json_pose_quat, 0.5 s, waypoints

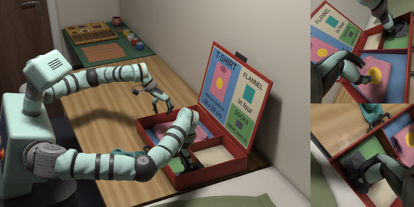R 636 -243 845, 8 -65 -75, -10 75 -66, 6, tips 12 29 104, 18 47 105, 4 47 105. L 638 35 941, 0 0 -100, -82 57 0, 35, tips 13 -16 105, 18 -63 105, 4 -63 105. Base. Camera 60 -1360 1882, 31 80 -51, 93 -38 -2
{"right": {"position": [0.636, -0.243, 0.845], "rotation": [0.021, -0.063, 0.934, -0.350], "gripper": 0.006, "thumb": [0.012, 0.029, 0.104], "index": [0.018, 0.047, 0.105], "middle": [0.004, 0.047, 0.105]}, "left": {"position": [0.638, 0.035, 0.941], "rotation": [0.000, -0.463, 0.886, 0.000], "gripper": 0.035, "thumb": [0.013, -0.016, 0.105], "index": [0.018, -0.063, 0.105], "middle": [0.004, -0.063, 0.105]}, "base": [0.000, 0.000, 0.000]}

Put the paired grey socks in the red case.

{"right": {"position": [0.632, -0.223, 0.840], "rotation": [0.026, -0.065, 0.921, -0.384], "gripper": 0.005, "thumb": [0.012, 0.030, 0.104], "index": [0.018, 0.046, 0.105], "middle": [0.004, 0.046, 0.105]}}
